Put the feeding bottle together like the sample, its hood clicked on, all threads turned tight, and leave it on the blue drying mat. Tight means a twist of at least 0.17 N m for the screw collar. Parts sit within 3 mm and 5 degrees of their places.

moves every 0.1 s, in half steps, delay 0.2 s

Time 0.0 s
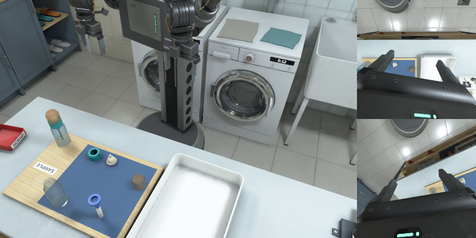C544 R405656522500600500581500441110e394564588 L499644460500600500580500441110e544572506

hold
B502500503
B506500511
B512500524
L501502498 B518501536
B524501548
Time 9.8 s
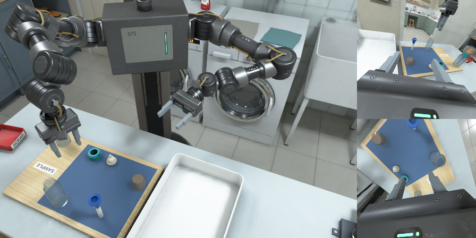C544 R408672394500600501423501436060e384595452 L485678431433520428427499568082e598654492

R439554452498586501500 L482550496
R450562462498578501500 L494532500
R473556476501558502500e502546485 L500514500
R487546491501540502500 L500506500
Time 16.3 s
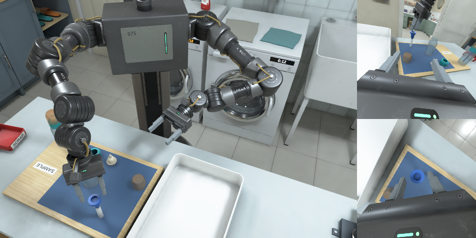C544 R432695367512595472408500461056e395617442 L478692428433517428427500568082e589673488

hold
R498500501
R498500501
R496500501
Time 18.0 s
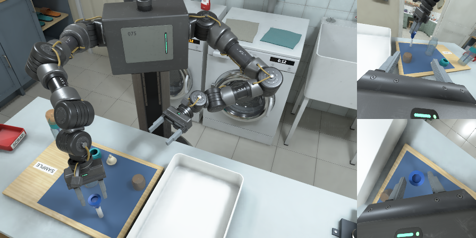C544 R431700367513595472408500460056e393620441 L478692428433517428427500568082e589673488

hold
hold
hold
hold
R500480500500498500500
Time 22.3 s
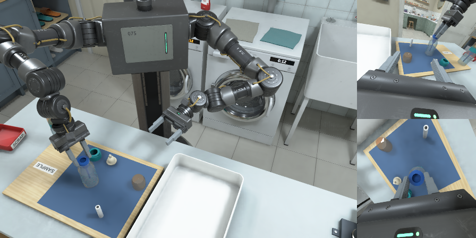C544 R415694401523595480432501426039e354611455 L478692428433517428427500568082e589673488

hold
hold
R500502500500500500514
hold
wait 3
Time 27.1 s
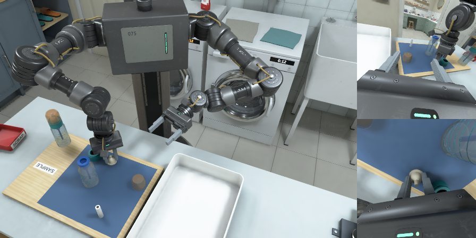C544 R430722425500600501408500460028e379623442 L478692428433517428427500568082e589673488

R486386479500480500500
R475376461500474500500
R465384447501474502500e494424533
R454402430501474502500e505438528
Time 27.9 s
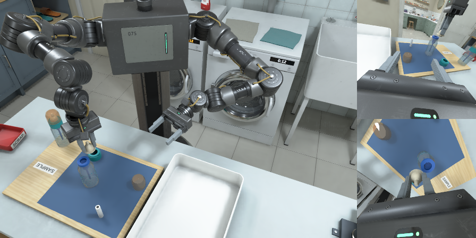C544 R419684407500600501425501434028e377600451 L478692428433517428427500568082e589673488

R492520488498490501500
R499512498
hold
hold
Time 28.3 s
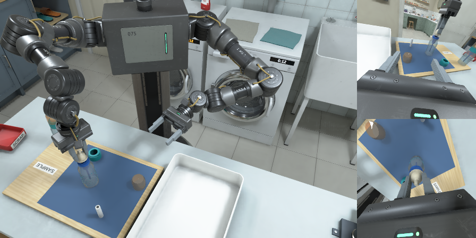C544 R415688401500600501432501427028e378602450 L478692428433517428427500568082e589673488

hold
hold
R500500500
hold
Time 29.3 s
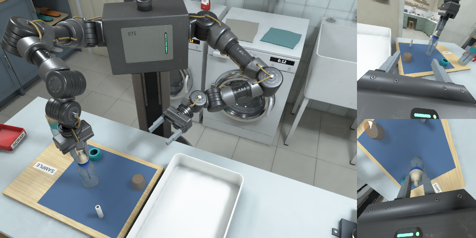C544 R415689401500600500432500426028e379603449 L478692428433517428427500568082e589673488

R498506501
hold
hold
hold
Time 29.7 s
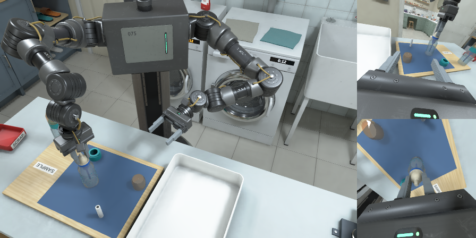C544 R415691401500600500432500426028e378604449 L478692428433517428427500568082e589673488

hold
R500502500
hold
hold
R500502500500500500515
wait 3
R499490504500498500500
R499472511
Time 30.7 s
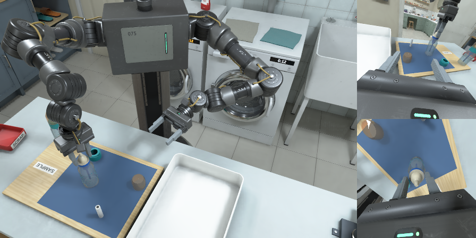C544 R415692401500600500432500426043e378604448 L478692428433517428427500568082e589673488

R496456532500492500500
R494448564500486500500
R491462589500480500500
R486494603500478500500
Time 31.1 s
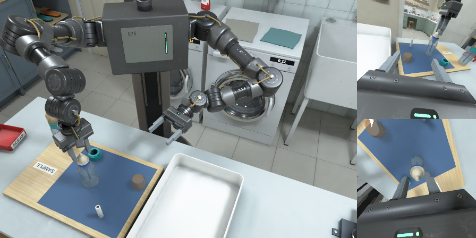C544 R415687404500600500434500425043e376601450 L478692428433517428427500568082e589673488

R487536599502476499523e445504519
R491574581502476499500
R495600557502478499500
R495614536502478499500
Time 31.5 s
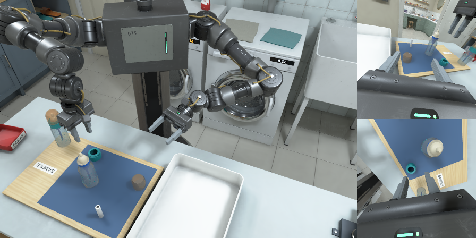C544 R413685423500600500446499416043e364597457 L478692428433517428427500568082e589673488

R496606518502478499500
R500584506500480500500
R501558502500484500500
R501534502500490500500
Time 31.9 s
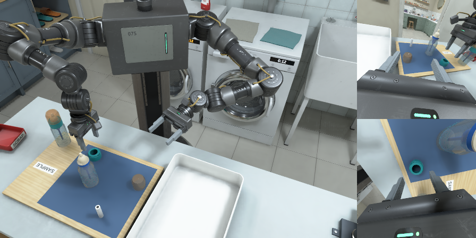C544 R412704432500600500459500409066e361609452 L478692428433517428427500568082e589673488

R500516500
hold
hold
hold
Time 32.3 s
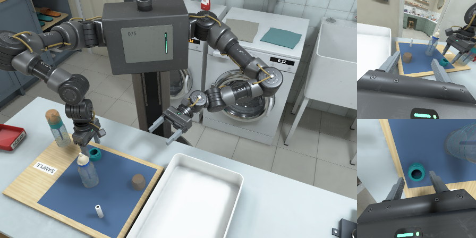C544 R412715432499600501468500405066e362615449 L478692428433517428427500568082e589673488

hold
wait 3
R502514499499498498500
R502530499
R502538499
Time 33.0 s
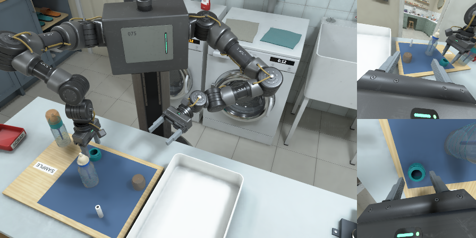C544 R412715432499600501468500405066e362615449 L478692428433517428427500568082e589673488

R500536500498500501500
R500526500
R501514502500500500477
R500504500
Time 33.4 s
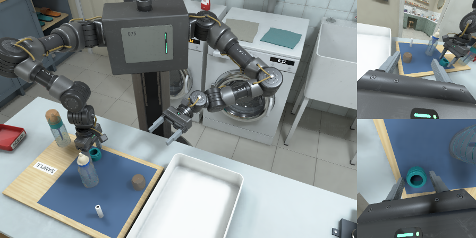C544 R412723432500600500469500405066e363620448 L478692428433517428427500568082e589673488

hold
hold
R502500499
hold
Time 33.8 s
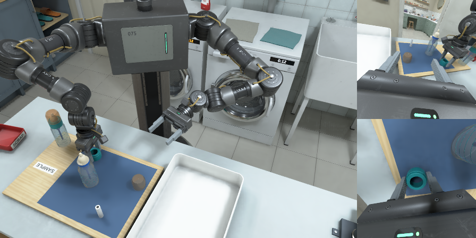C544 R412724432500600500469500405050e363621447 L478692428433517428427500568082e589673488

hold
R500500500500500500504
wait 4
R500480500500498500500 L477498498
R500454500500494500500 L447498496
R498420501500484500500 L406500490
R496396501500474500500 L380502485e393528434
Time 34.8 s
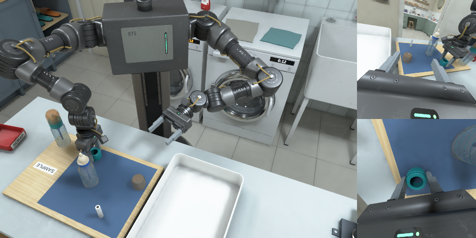C544 R412723432500600500469500405050e363620447 L477692428433517428427500568082e588674487

R498380499500466500500 L366510478e375528434
R501376496500460500500 L369520473e372530448
R503376489500456500500 L375534465e372534462
R505376480500454500500 L385546458e381532474
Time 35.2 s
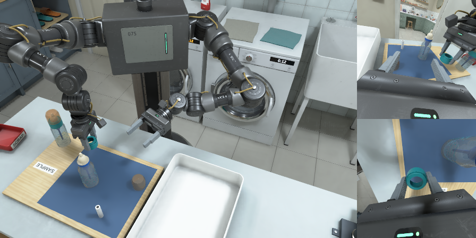C544 R412703432500600499486500401050e360607453 L454693425433517428427500568082e567679475

R506380467501454502500 L412552457
R506390453501456502500 L440552460
R509414433500456500500 L469538471
R510444421500456500500e565470497 L487524483
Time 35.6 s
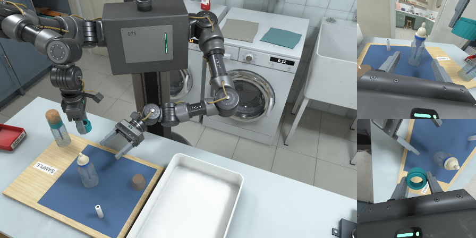C544 R412677427501600499518499402050e362592461 L430701417433517428427500568082e543686469

R511492416500454500500e569494479 L498512492
R509532419498454501500
R505574434498456501500
R503598451498456501500
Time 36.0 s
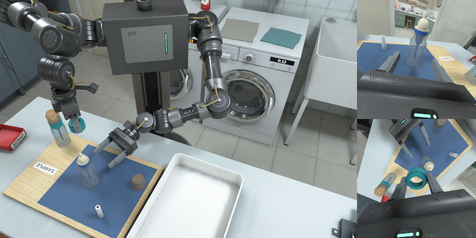C544 R414665412501600500548500412050e374586461 L426707413433517428427500568082e537688469

R503594472500462500500
R503576487500472500500
R501548498498484501500
R501528502498492501500
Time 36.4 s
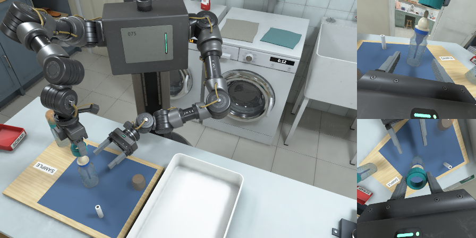C544 R415682402500600501572500431050e381595453 L426707413433517428427500568082e537688469

R501512502
hold
hold
hold
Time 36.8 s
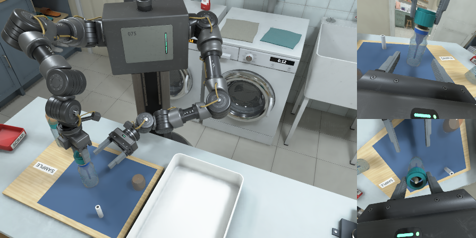C544 R415689401500600500577500437050e381599451 L426707413433517428427500568082e537688469

L486500485
L471500469
R498500501 L454498452
L446498446
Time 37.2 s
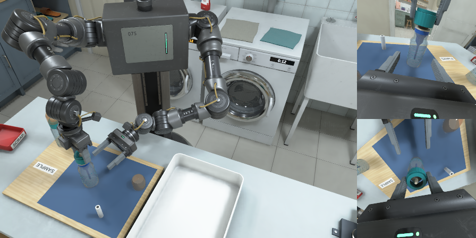C544 R416689401500600500577500436050e381599451 L424707411433517428427500568082e536688469

L449498450
L459500457499500498490
L478500471
R502498499 L490498484500500500467
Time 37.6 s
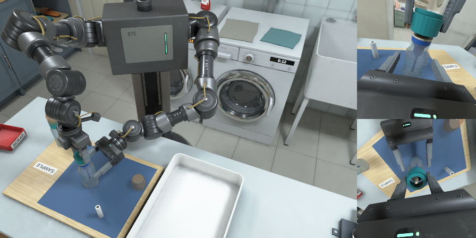C544 R415689401500600500577500436050e380599451 L414707400433517428427500568082e524686467

L497500495
hold
hold
hold
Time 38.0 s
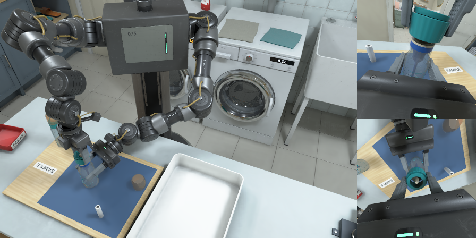C544 R415689401500600500577500436050e381599451 L411707397433517428427500568056e518685467

hold
R500504500
R498506501 L498500501
R498508501502504499500
R500508500500508500500
R500510500500510500500
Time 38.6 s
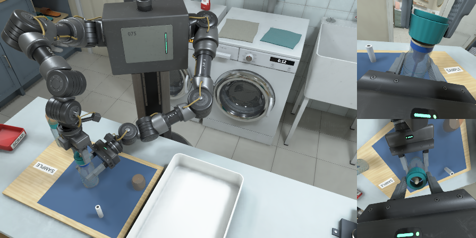C544 R415689401500600500577500436050e380599451 L411707397433517428427501568056e518685467

R500510500500510500500
R500510500500510500500
R500514500500510500500
R500518500502510499500 L500500500
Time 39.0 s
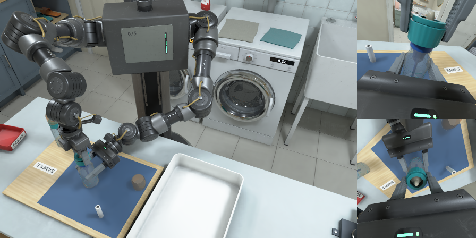C544 R415691401500600500573500432050e380600450 L411707397433517428427501568056e518685467

R500520500501510498500
R500524500501512498500 L502500499
R499526498499514498500
R499528498499518498500
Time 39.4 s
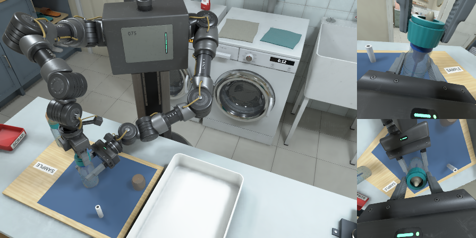C544 R415691401499600500569501427050e381601450 L411707397433517428427501568056e518685467

R499530498499526498500e485528490
R499514498500544500500e483530490
R500510500500564500500
R500512500500588500500
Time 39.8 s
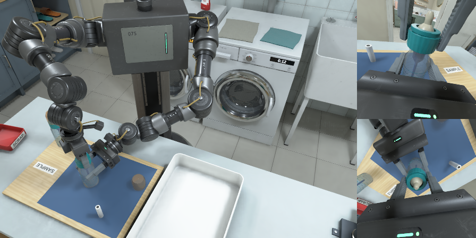C544 R415694401500600500558500418050e379604448 L411707397433518428427500568056e518685467

R501512498500608500500e490520494
R501510498498618501500e490520494
R501506498500620500500e489518497
R500500500500618500500e496506499
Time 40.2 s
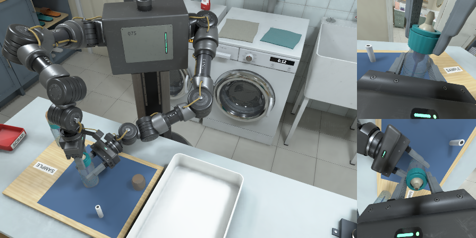C544 R415695401500600500503500400050e377609447 L411707397433517428427500568056e518685467

R500500500500618500500e500498500
R500500500500618500500 L498500501
R500500500500618500500e498500501
R498500501500618500500e501496502
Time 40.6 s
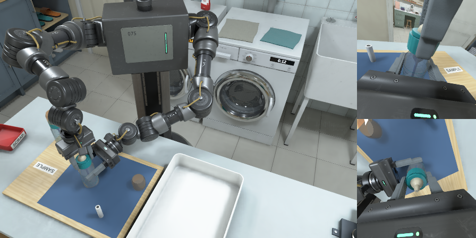C544 R415696401500600500427500432050e376611446 L411707397433517428427500568056e518685467

R500500500498618501500e502494501
R500500500500618500500
R500500500500618500500e502500499
R500502500500618500500
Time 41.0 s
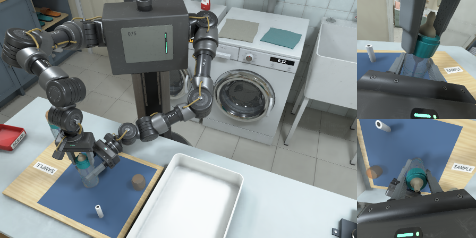C544 R415696401500600500400500500050e376611446 L411707397433517428427501568056e518685467

R502502501500618500500e504496501
R502502499500618500500e504496501
R500502500501618502500e506496500
R502502499500618500500e503502497 L500500500
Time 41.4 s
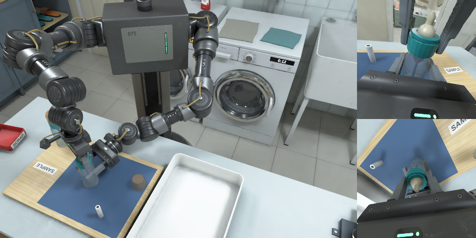C544 R415696401500600500442500581050e376611446 L411707397433517428427500568056e518685467

R502502499500618500500e501502498
R502502499500618500500e501504498
R502500499500620500500e502502499
R502502499500620500500e500500500
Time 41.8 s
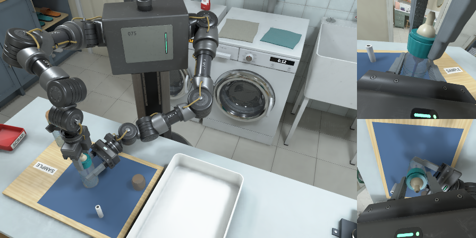C544 R415696401500600500522500598050e376611446 L411707397433517428427500568056e518685467

R502502499500620500500e500500500
R502502499500618500500
R502502499500614500500e499506498
R500500500502596499500
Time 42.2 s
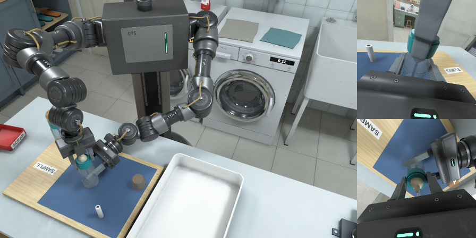C544 R415696401500600500588500548050e376611446 L411707397433517428427499568056e518685467

R502500499502570499500e500502500
R502500499502538499500
hold
hold
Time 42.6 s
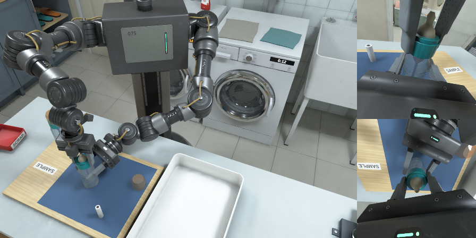C544 R415696401500600500599500487050e376612446 L411707397433518428427500568056e518685467

hold
R502500499501500498514
hold
hold
hold
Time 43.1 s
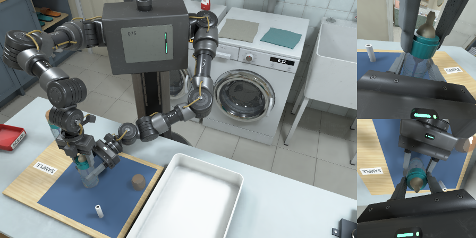C544 R415696401500600500597500476050e376612446 L411707397433518428427500568056e518685467

hold
hold
R498500501500482500500
R498500501500454500500
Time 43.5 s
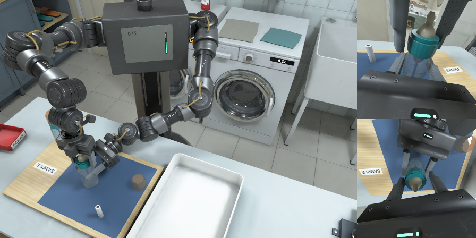C544 R416696401500600501597500476064e376612446 L411707397433517428427500568056e518685467

R498498501500424500500
R501498502500400500500e508478506
R501500502500390500500
R500498500500386500500
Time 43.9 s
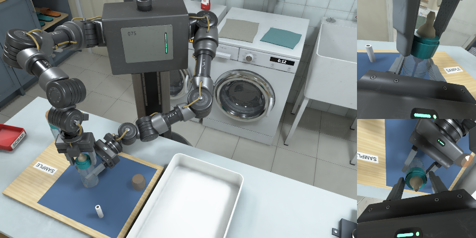C544 R415696401500600501600500506064e376611446 L411707397433517428427500568056e518685467

R500500500500384500500
R502500499500384500500e503490505
R500498500500384500500e500502500
R500498500500386500500
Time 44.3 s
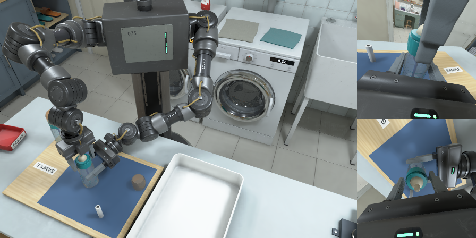C544 R415696401500600501565500576064e378607447 L411707397433517428427500568056e518685467

R500500500499384498500e498500501
R500500500500384500500e498500501
R500500500500384500500
R500500500500384500500e498502499
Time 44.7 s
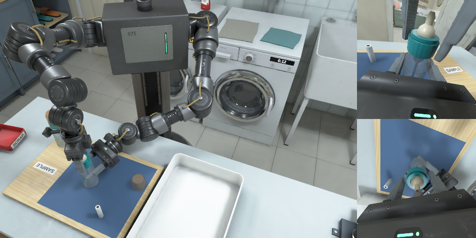C544 R415696401500600500478500597064e378606447 L411707397433517428427500568056e518685467

R500500500500384500500
R500500500500384500500e496506499
R500500500500386500500
R500500500500384500500e496504499
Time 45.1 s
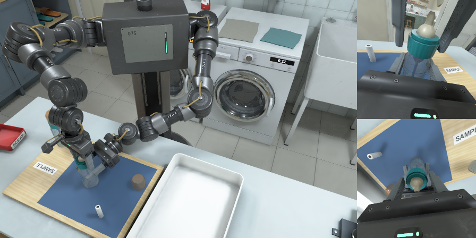C544 R415696401499600500413500550064e378607447 L411707397433518428427500568056e518685467

R502498499500384500500
R500500500499384498500e494500502
R500500500499384498500e496502501
R500500500500384500500e496506499
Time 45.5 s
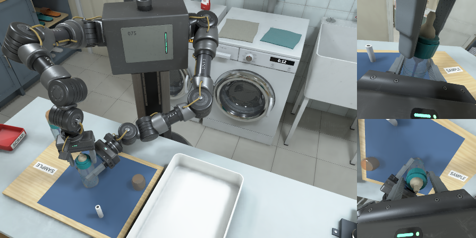C544 R415696401500600500405499470064e378607447 L411707397433518428427500568056e518685467

R500500500500384500500
R501500502500386500500e500498500
R501500502500386500500e498504499
R500500500500384500500
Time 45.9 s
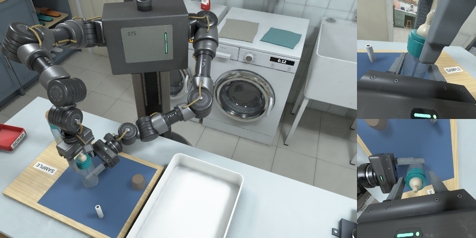C544 R415696401500600500449500414064e378607447 L411707397433518428427500568056e518685467

R499500498500384500500e500500500
R500498500500384500500
R501500502500394500500
R501500502500412500500
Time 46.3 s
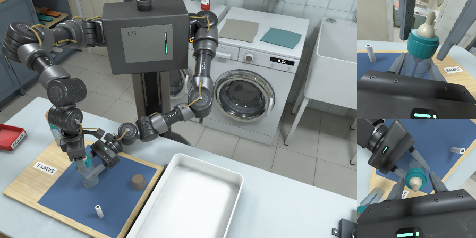C544 R415696401501600500538500407064e378606447 L411707397433517428427500568056e518685467

R500500500500442500482
R499498498500474500500
hold
R501500502500500500500
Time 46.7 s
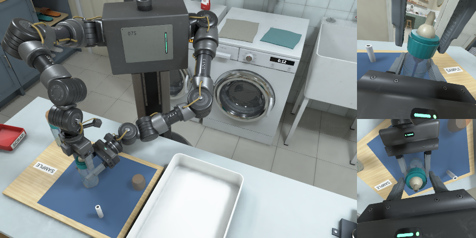C544 R415696401500600500581500441064e379604448 L411707397433517428427500568056e518685467

L500500500
hold
R502500499
hold
hold
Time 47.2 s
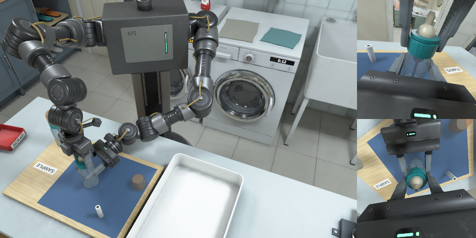C544 R415696401500600500581500441050e379604448 L411707397433517428427500568056e518685467

R502500499500528500500
R502502499500560500500
R502502499499592498500
R500502500499610498500
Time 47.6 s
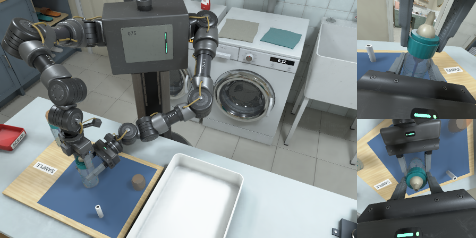C544 R415696401500600500577500436050e379604448 L411707397433517428427500568056e518685467

R500502500499618498500
R502502499500618500500
R502502499500618500500e493518496
R502502499499618498500e497510497
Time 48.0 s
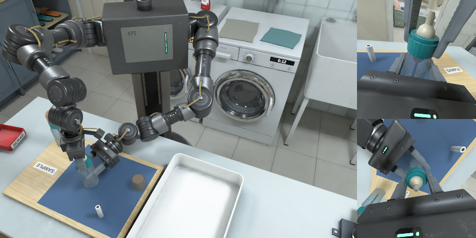C544 R415696401500600500516500401050e377609447 L411707397433518428427500568056e518685467

R502502499499618498500e498506499
R502502499500620500500e500502500
R502502499500620500500e502500499
R502502499499620498500e500500500
